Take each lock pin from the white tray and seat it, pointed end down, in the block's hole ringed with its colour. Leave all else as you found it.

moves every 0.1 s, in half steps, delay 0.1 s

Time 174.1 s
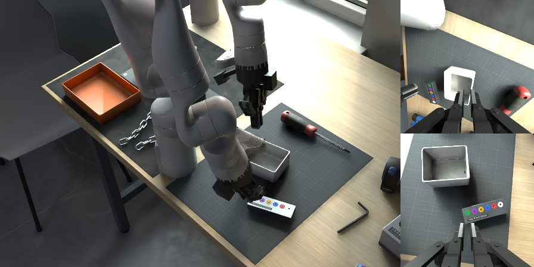C545 R508730429527593524575496434011e461582419 L518721477505596473544522587011e529606566

R487490481514518477500 L511508480508504501500
R485490482514518477500 L507510479510504501500
R487492483515518480500 L513510475512506502500
R489494484516514482500 L513512468512506502500
R490494486518512485500 L517514468515506501500
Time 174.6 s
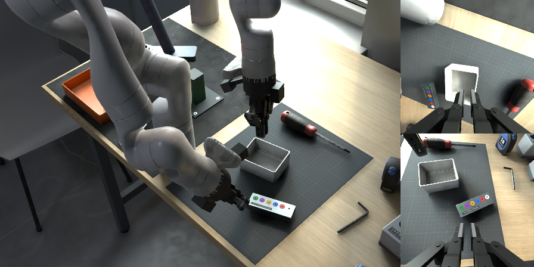C545 R505728424548582530563492423011e437590414 L521724470503598482548514587011e530617557

R489492484518512485500 L515514467515508501500
R491492484518512485500e437540485 L518512466515506501500
R490494486517512487500e435544487 L515514469514506503500
R491496489515510488500e451538488 L511514474512506502500
R493496489512508489500e466530489 L512510477508504501500
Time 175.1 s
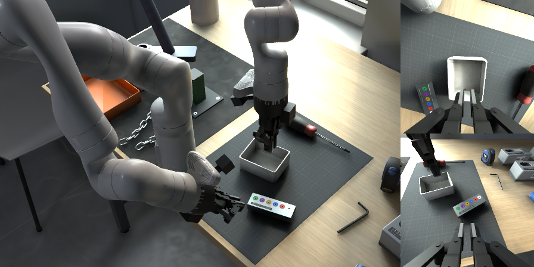C545 R502726420561571536554496416011e423598411 L525727463500600494553505585011e527632546

R494496492511506491500e474526489 L510508478506504500500
R494498494511504493500 L507508485506502500500
L503506492504502499500
hold
hold
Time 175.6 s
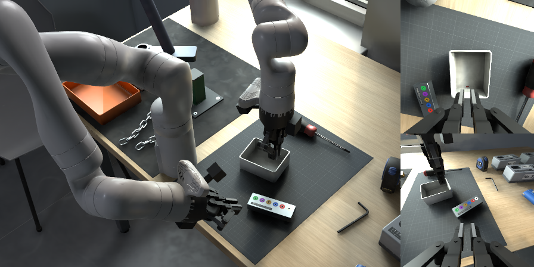C545 R501725418566564539550500413011e417604409 L526728459500600500556500583011e519647537

L502500501
hold
hold
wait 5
L504502501500498500489
L508502503
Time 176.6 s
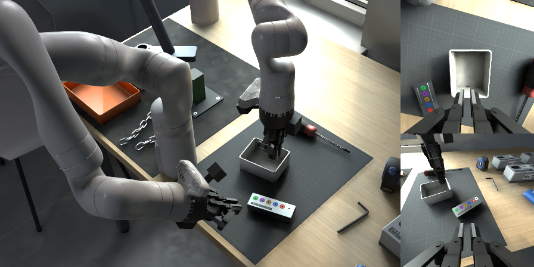C545 R501725418566564539550500414011e417604409 L527728459500600500555500583011e520647537

L508506503
L502512501
L501534498
L503554497
L504550499
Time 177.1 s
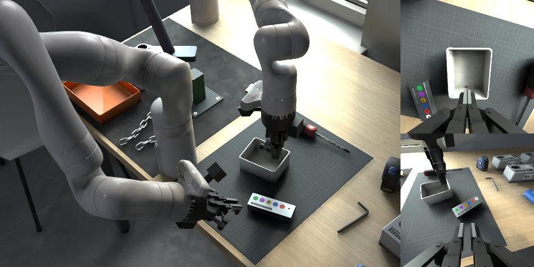C545 R501725418566564539550500414011e417604409 L528734459500600500555500584000e521650537

L501530498
L501512498
L500510500
hold
L497502501
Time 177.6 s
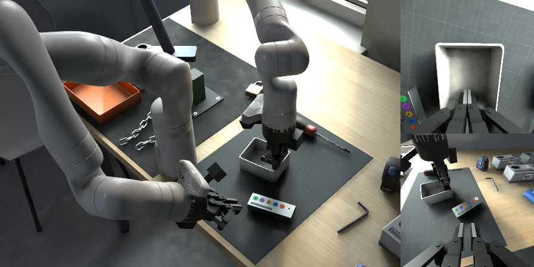C545 R501725418566564539550500414011e417604409 L528740459500600500555500584000e522652537

L493502502
L491500503
L490500505
L491500503
L495494503
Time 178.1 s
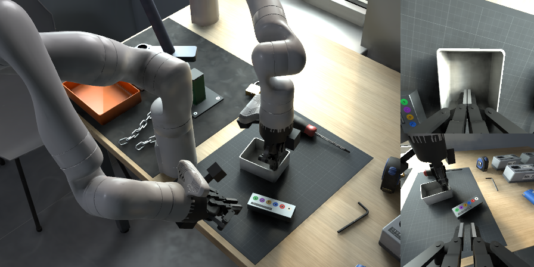C545 R501725418566564539550500414011e417604409 L526740459500600500555500584000e522649537

L500488500
L510492495
L517500493
L511510497
L503510499
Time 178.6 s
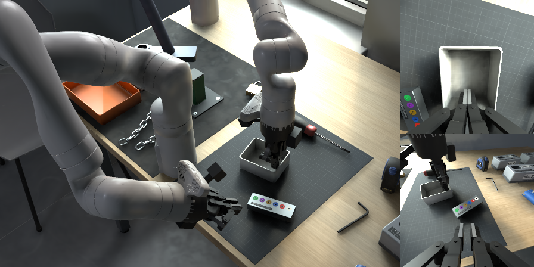C545 R501725419566564539550500414011e417604409 L528740459500600500555500584000e522651537

L496506499
L495504503
L490500505
L485500508
L483502507
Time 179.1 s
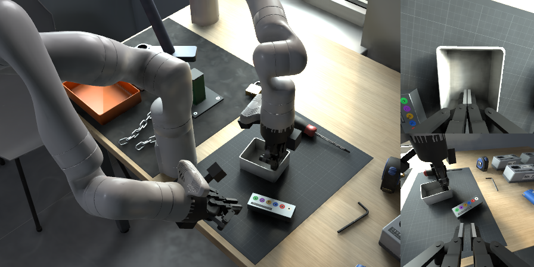C545 R501725419566564539550500414011e417604409 L526740459500600500555500584000e522649537

L485500508
L490494505
L500484500500496500500
L513454492500482500500
L522432484500468500500
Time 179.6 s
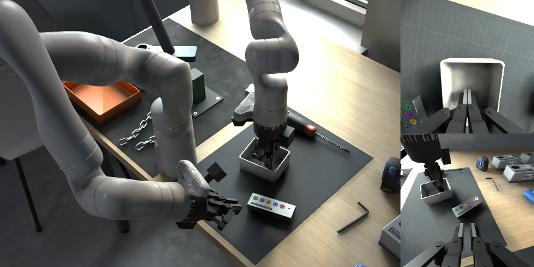C545 R501725418566564539550500414011e417604409 L524738460500600500552500585000e522646538

L516446489500474500500
L503484497
hold
hold
L500498500
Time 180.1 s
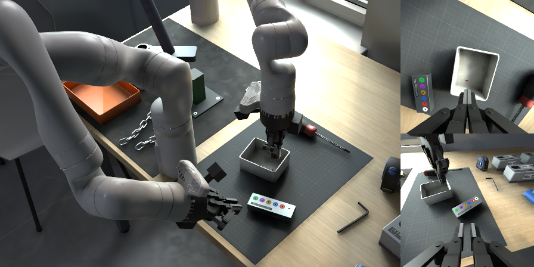C545 R501725419566564539550500414011e417604409 L527729458500600500539500592000e519647537

hold
hold
hold
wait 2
L498506499498502499514
L494514498
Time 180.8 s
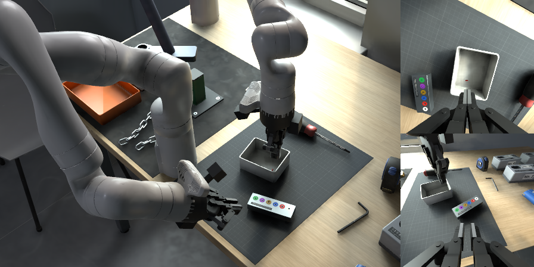C545 R501725419566564539550500414011e417604409 L527730458500600499540500592000e519646537

L497534497497502501500
L501552498
L504550501500500500500
L500530500
L501516498
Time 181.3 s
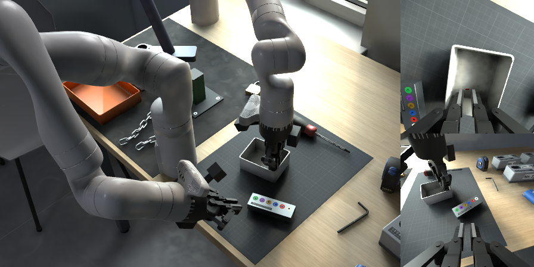C545 R501725419566564539550500414011e417604409 L527739458500600498541502591014e521649537

L502516501
L500510500
hold
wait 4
L499512504
L498516506
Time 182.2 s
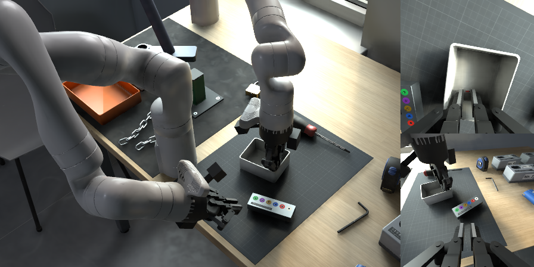C545 R501725419566564539550500414011e417604409 L527741458500600498541502591014e522649537

L498518506502500501500
hold
hold
hold
L497518503502500501494
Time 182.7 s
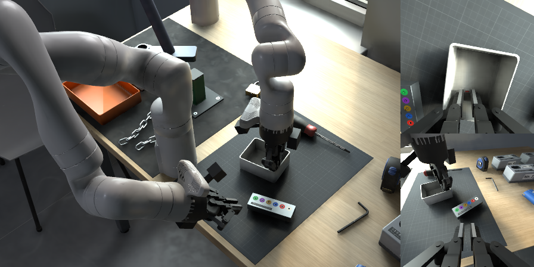C545 R501725419566564539550500414011e417604409 L527741458500600498540502591014e522649537

hold
hold
hold
hold
L498518506502500501497
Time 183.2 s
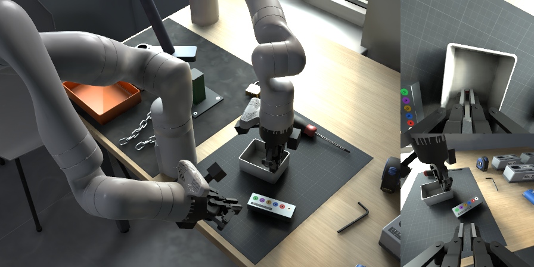C545 R501725419566564539550500414011e417604409 L527741458500600498540502591007e522650537

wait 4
L500500500500500500500
hold
hold
hold
L500500500500500500507
hold
hold
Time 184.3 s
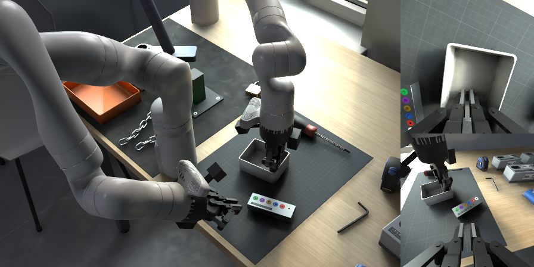C545 R501725419566564539550500414011e417604409 L527741458500600498540502592008e522650537

hold
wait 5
L500500500500500500494
hold
hold
hold
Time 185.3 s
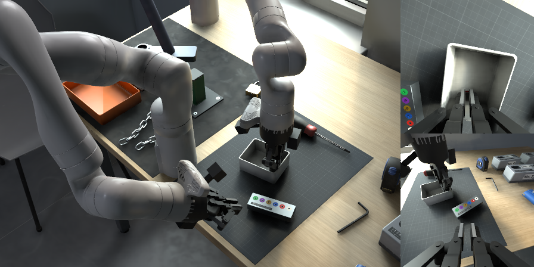C545 R501725419566564539550500414011e417604409 L527741458500600499540502592007e522650537

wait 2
L498494499
L498484499
L497452501499500497500
L496430501499502497500
L501446479492514497500
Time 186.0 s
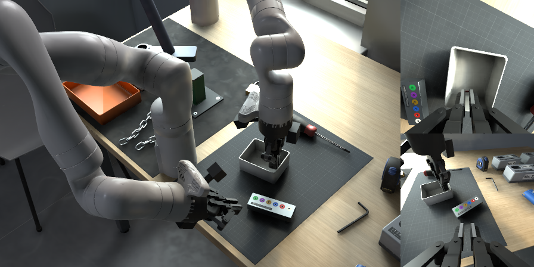C545 R501725418566564539550500414011e417604409 L526731458501600497541502591007e521644538

L506484458485526495500
L509508429478540490500e506518496
L512508407471552486500e513534494
L515512399468554481500e513540494
L515516399469554479500e513542494
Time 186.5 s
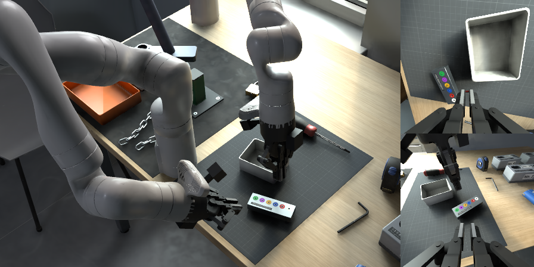C545 R501725419566564539550500414011e417604409 L529731438506597475573513567007e521650537

L511514417473544480500e508534494
L510510440480530485500e507522498
L504512463487518489500
L503522484
L499524496
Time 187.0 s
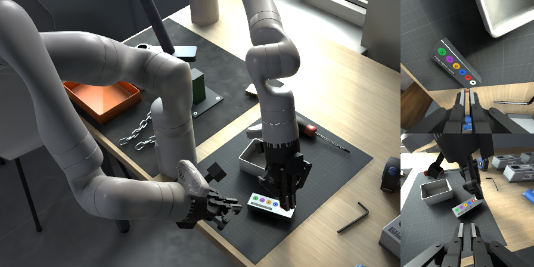C545 R501725418566564539550500414011e417604409 L531735425509591460589511544007e521657535

L501514498
L503506499
L502504501
hold
hold
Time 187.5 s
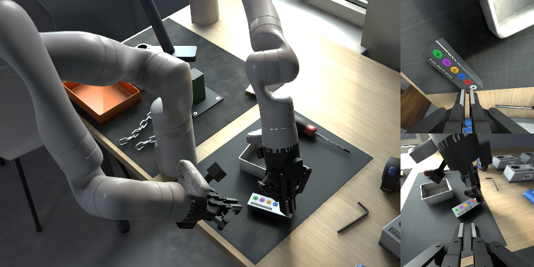C545 R501725418566564539550500414011e417604409 L531737424509591459589511544007e522658535

hold
hold
hold
hold
hold
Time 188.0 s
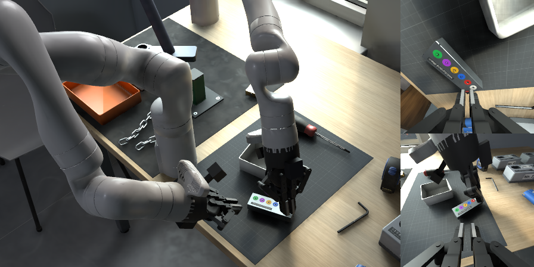C545 R501725419566564539550500414011e417604409 L531737424509591459589511544007e522658536

hold
L500502500500500500504
hold
hold
L502504501
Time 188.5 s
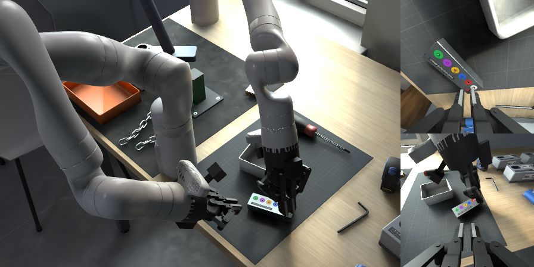C545 R501725419566564539550500414011e417604409 L531736424509591459589511544011e522658536

hold
hold
hold
hold
hold
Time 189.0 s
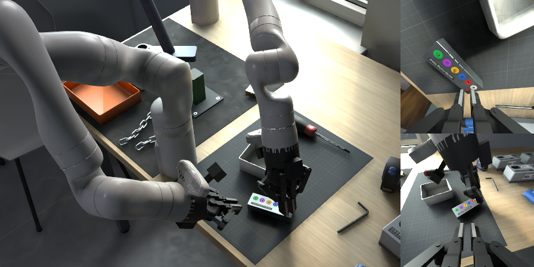C545 R501725419566564539550500414011e417604409 L531736424509591459589511544011e522658536

hold
R500500500500500500504 L502502501
L502494501
L501486504501498503500
L496480520501494504500
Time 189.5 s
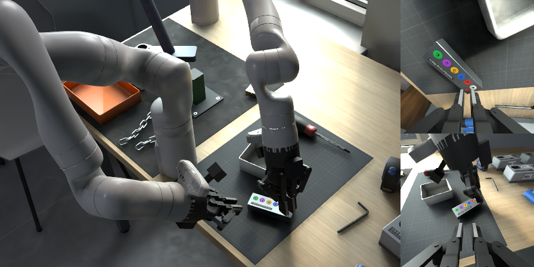C545 R501725419566564539550500414015e417604409 L531736425509591460589512545011e523657536

L489478539500488506500
L485482556501482509500
L482486568505478510500e525416540
R506502500501500498500 L483480575504476512500e506402540
R522508503505500491500 L481476589504472514500e497394547
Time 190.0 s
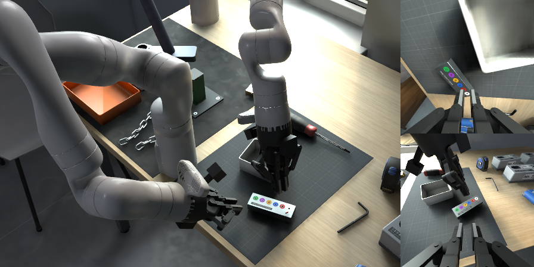C545 R501725418567564539550500414015e417605408 L526730440508592462578518559011e530635546

R542516506510500482500 L483476600506468515500e499402552
R564526509515502473500 L477474600506468515500
R580532512519502468500 L474476601506470513500
R585534516520500465500 L474476601508470513500
R580530512518502466500 L478476592506470513500
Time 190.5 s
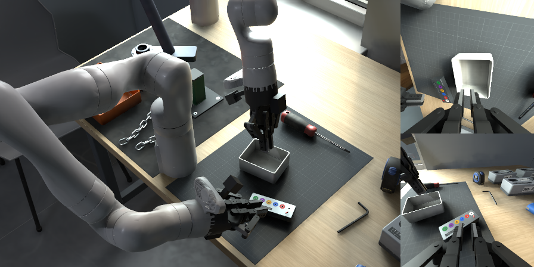C545 R519732421580539546550500414015e408639390 L521724468507595468554523581011e529611561

R560522510515502475500 L483480568505478510500
R536514506509502486500 L486490542504488506500
R516506503503500492500 L496496520503494503500
hold
R500500500
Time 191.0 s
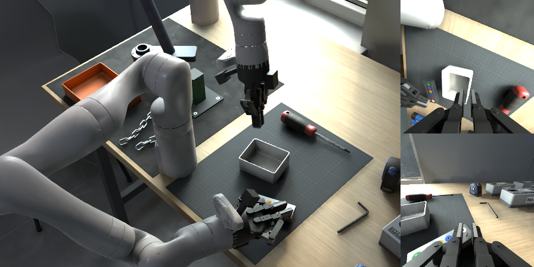C545 R528736423584524548550500413015e407659384 L518721479506596471543524587011e528603567

hold
hold
hold
L499500497
hold
L498500499
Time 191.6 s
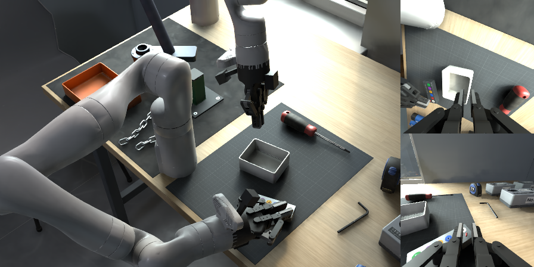C545 R528736423584524548550500413015e407659384 L518721478506596471543524587011e528604567

hold
hold
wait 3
R500504500502504501496
R497506501502506501500
R497508501
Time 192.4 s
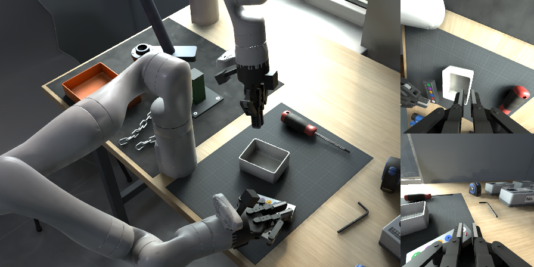C545 R528737423585524547548500412013e406660385 L518721478506596471543524587011e528604567

R498510499
hold
R500504500
hold
hold
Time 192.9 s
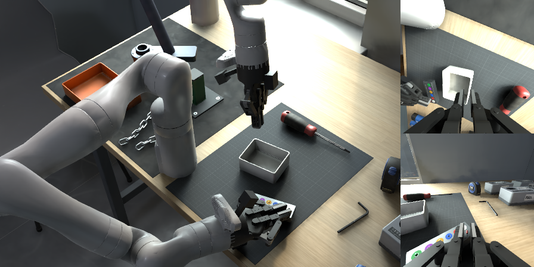C545 R528737423585524546547500412011e405662385 L518721478506596471543524587011e528604567

hold
hold
hold
hold
hold
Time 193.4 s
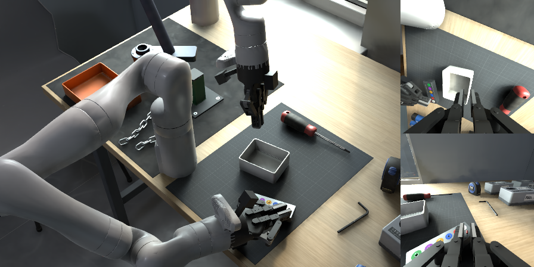C545 R528737423585524546547500412011e405662385 L518721478506596471543524587011e528604567

R501504498500500500494
R501504498500500500494
R501504498499500502494
hold
hold
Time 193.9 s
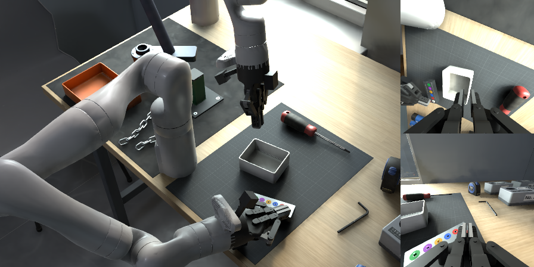C545 R528737423585524546547500412002e405662385 L518721478506596471543524587011e528604567

hold
hold
hold
hold
hold
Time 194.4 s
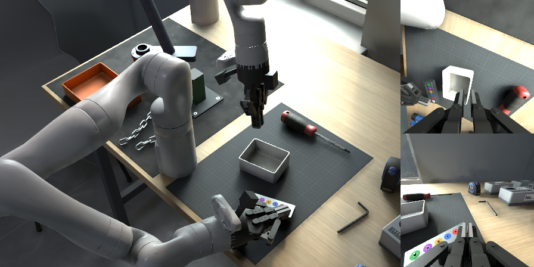C545 R528737423585524546548500412002e405662385 L518721478506596471543524587011e528604567

hold
hold
hold
hold
hold
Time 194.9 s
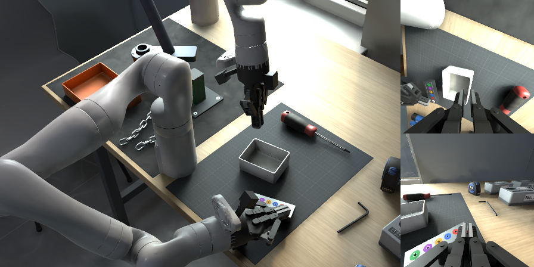C545 R528737423585524546548500412002e405662385 L518721478506596471543524587011e528604567

hold
hold
hold
hold
hold
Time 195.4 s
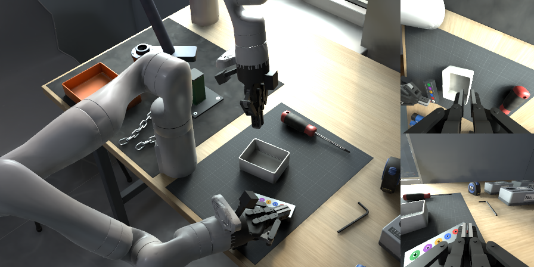C545 R528737423585524546548500412002e405662385 L518721478506596471543524587011e528604567

hold
hold
hold
hold
hold
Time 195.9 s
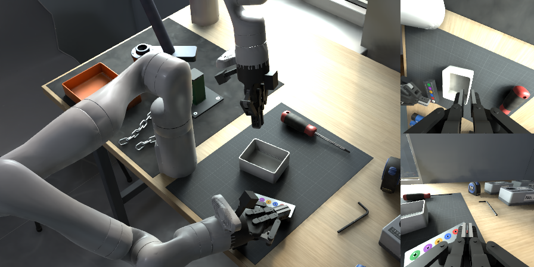C545 R528737423585524546548500412002e405662385 L518721478506596471543524587011e528604567

hold
hold
hold
hold
hold
